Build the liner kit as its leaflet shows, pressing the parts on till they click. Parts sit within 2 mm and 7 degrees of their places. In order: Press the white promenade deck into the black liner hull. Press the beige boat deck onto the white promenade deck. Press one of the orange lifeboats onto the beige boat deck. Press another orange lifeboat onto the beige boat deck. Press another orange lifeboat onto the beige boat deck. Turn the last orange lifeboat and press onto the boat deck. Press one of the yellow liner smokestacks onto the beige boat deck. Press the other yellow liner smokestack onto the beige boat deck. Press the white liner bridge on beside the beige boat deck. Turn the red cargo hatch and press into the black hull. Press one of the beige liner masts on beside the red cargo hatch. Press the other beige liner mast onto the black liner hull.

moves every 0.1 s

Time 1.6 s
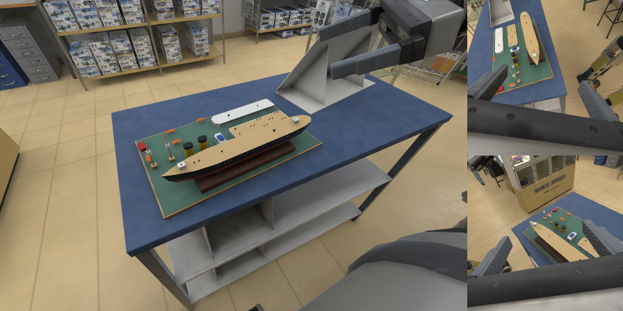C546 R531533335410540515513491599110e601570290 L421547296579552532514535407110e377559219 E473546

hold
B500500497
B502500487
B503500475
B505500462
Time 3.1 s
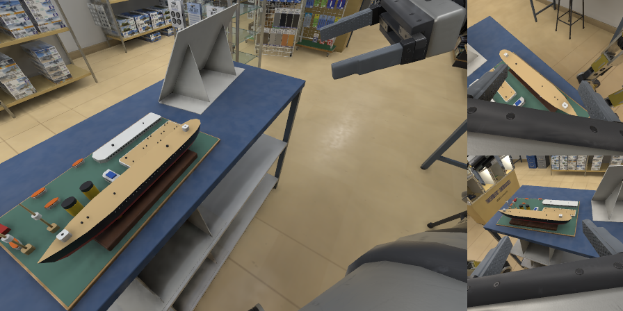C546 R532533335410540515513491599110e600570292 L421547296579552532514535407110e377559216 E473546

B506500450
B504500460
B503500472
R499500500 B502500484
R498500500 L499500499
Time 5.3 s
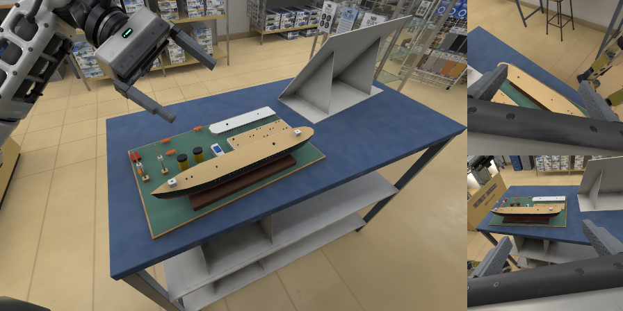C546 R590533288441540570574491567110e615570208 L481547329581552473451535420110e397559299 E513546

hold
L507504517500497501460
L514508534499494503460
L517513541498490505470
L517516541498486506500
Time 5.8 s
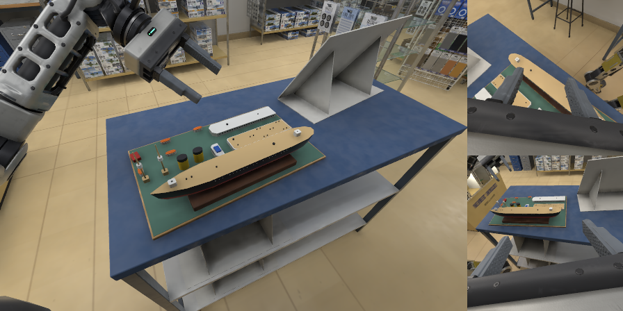C546 R590533288441540570574491567110e615570208 L486551343581556481458531415066e404558304 E513546

L516517541498483507500
L516517541497482507500
L516518540496483507500
L515519540496483507500
L514519540496482506500
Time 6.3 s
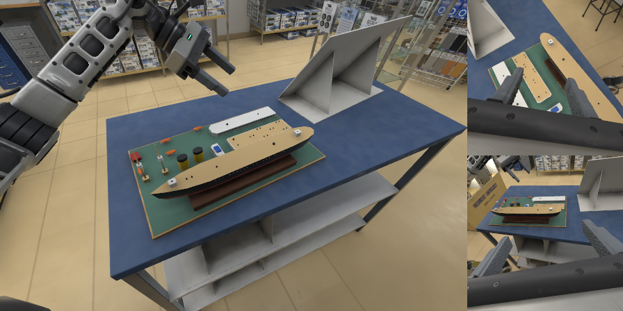C546 R590533288441540570574491567110e615570208 L495560365576565501483521404066e414556311 E513546

L514520539496482506500
L514523538495482506500
L514525537495482505500
L512528534495482505500
L510531531494482505500
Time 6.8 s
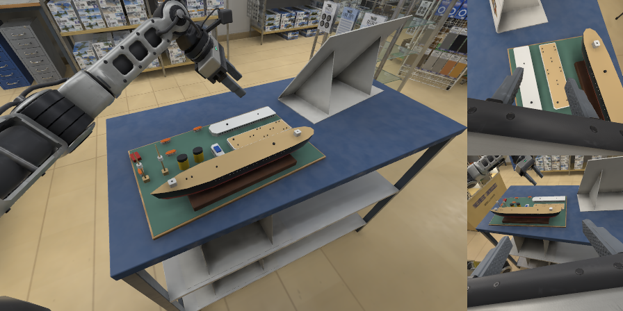C546 R590533288441540570574491567110e615570208 L502574384566574517514510401066e427553316 E513546

L509535528494482504500
L508538524494482504500
L506541519494482504500
L504543515494482503500
L502542509496487502500
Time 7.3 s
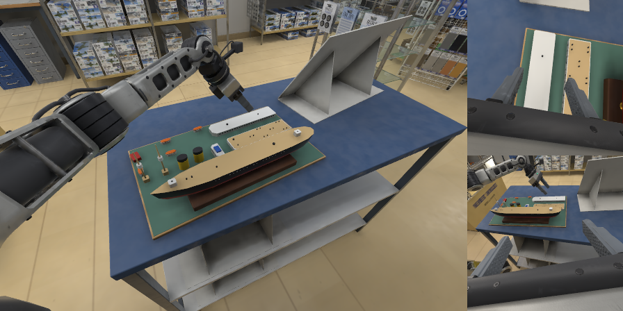C546 R590533288441540570574491567110e615570208 L506595395554580527544500410066e440555317 E513546

L501536505498492501500
L500521502
hold
L499500500
hold
hold
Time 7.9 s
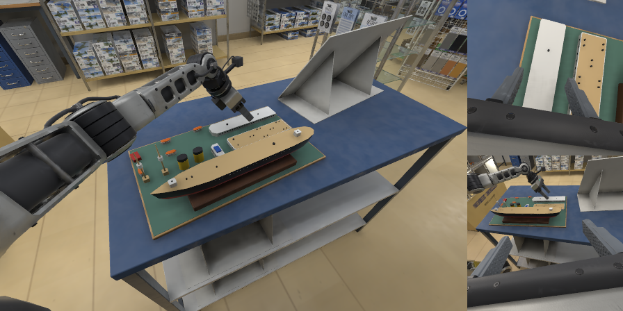C546 R590533288441540570574491567110e615570208 L506603395552581528548500412066e443558316 E513546

L500500500
L500506500
L500518501
L500521501
L500513500
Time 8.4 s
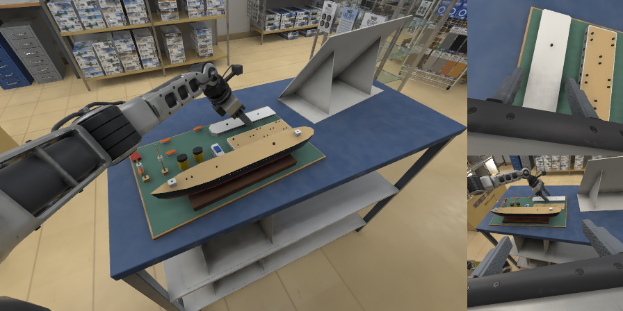C546 R590533288441540570574491567110e615570208 L506609396552581528548500412066e445559316 E513546

L500505500
hold
hold
L500500500500500501460
L500500500500500500460
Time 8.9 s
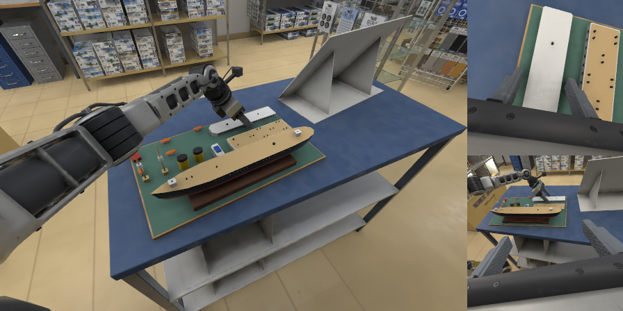C546 R590533288441540570574491567110e615570208 L506610396552581528548500412066e445560316 E513546

L500500500500500500460
hold
hold
hold
L500499500500500500460
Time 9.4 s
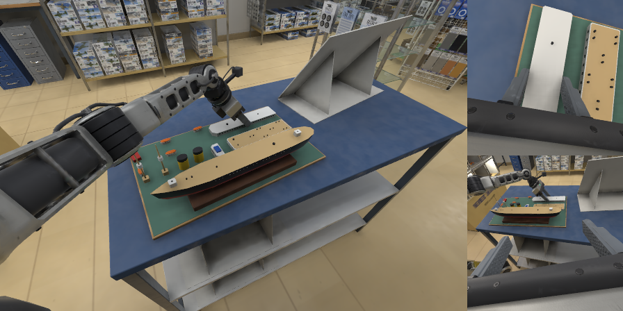C546 R590533288441540570574491567110e615570208 L506610396552581528548500412049e445560316 E513546

L500499500500500500490
L500500500500500500490
L500500500500500500490
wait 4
L500486497
L499472492
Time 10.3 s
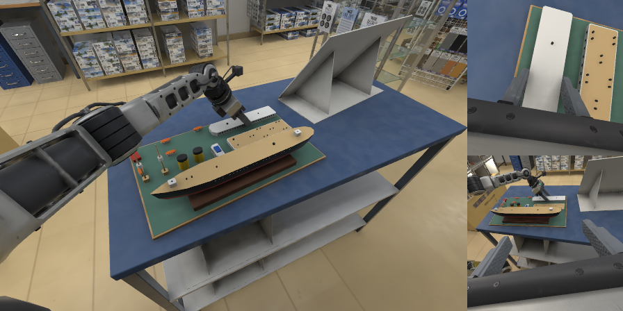C546 R590533288441540570574491567110e615570208 L506608395552581528548500412049e444560316 E513546

L499466481
L500468468e466505495
L500473459
L500478455
L500483452
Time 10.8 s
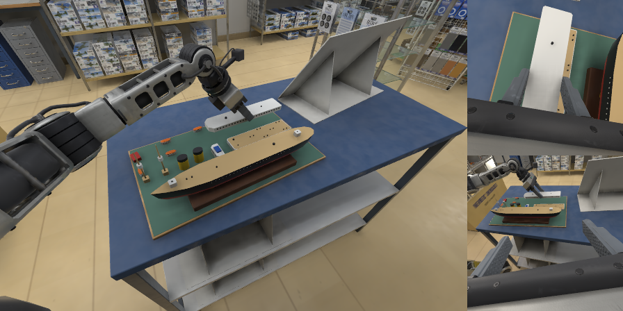C546 R590533288441540570574491567110e615570208 L505592378551581529548501412049e426561313 E513546

L500486450
L500488450
L501490450
L501493450
L500498452
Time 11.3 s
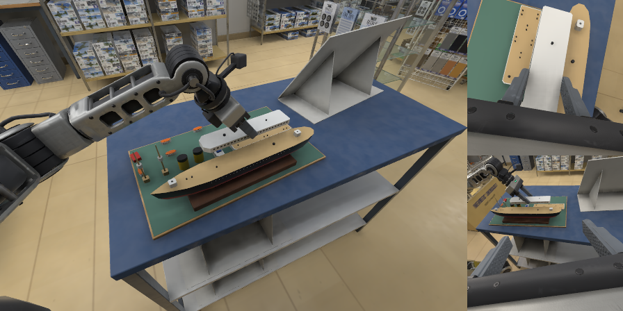C546 R590533288441540570574491567110e615570208 L505585351552581529548501412049e414563308 E513546

L500505464
L501512477
L501510489
hold
hold
